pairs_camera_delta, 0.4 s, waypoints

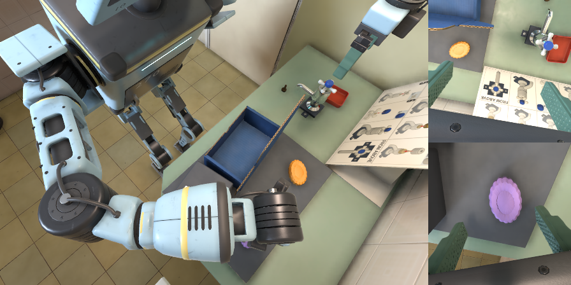R 91 209 536, -3 43 90, 96 28 -10, 85. L 293 -178 464, -3 43 90, 69 -64 33, 110. Base. Camera 672, 3 -43 -90

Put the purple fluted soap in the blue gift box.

R: position x=+8 y=+30 z=+60 rotation rx=-0.6 ry=+2.1 rz=+4.3 | L: position x=+0 y=+0 z=+0 | base forward=+0 left=+0 turn_left=+0.0
